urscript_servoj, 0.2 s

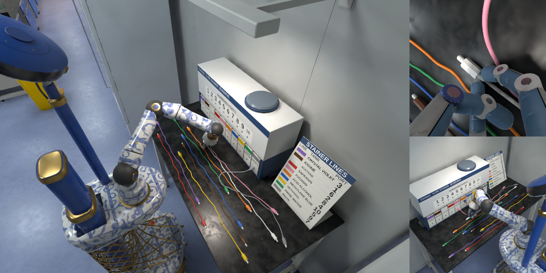R joints -43 59 -65 97 -98 -85 -135, 553 138 862, 1 50 -87, -1 -87 -50, 21, tips 0 28 102, 12 7 146, -12 7 147. Torso joints 481. Base. Camera 114 -739 1892, 31 64 -70, 88 -47 -3
servoj([-0.7539, 1.0311, -1.1297, 1.6900, -1.7093, -1.4845, -2.3572])
rq_move(217)
set_thumb([0.000, 0.028, 0.102])
set_index([0.012, 0.007, 0.146])
set_middle([-0.012, 0.007, 0.147])
set_torso([0.481])
set_base([0.000, 0.000, 0.0000])

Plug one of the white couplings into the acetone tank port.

servoj([-0.7513, 1.0408, -1.1187, 1.6898, -1.6993, -1.4738, -2.3625])
set_index([0.013, 0.007, 0.146])
set_middle([-0.012, 0.007, 0.146])
